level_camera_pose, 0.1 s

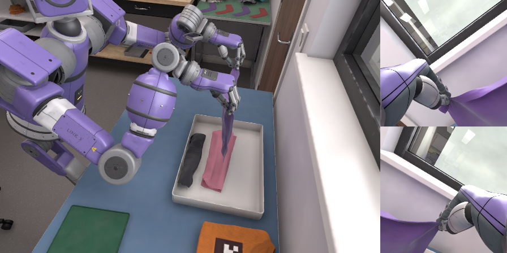R 125 425 530, 43 90 -3, 87 -42 -24, 0, tips 13 41 125, 22 49 125, 3 49 126, -13 47 121. L 176 428 753, 41 91 -9, -88 42 21, 0, tips 14 -39 125, 21 -48 125, 4 -45 124, -12 -47 122. Base. Camera 762, 2 69 72, 100 -3 0
R531606383543590497587458476000t500500500i500500500m500500500r500500500 L544607438541591491412542521000t500500500i500500500m500500500r500500500 B500500500

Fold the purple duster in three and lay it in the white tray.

R534607379543590498587458475000t508540477i496477488m503486491 L547608435541591491412542521000t507460478i497523488m501510494
